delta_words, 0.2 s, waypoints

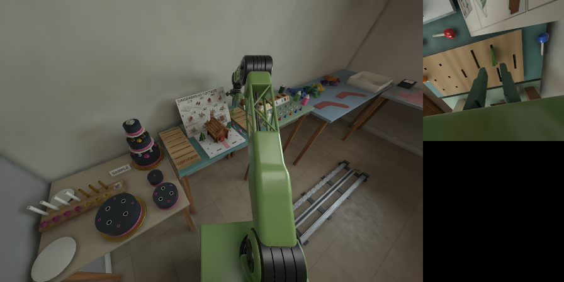R 203 674 1087, 0 100 0, -52 0 85, 26. Base. Camera 1633, 0 71 70, 100 0 0

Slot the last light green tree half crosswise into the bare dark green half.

R right 1 down 10 away 1 tipaway 0 B500500500
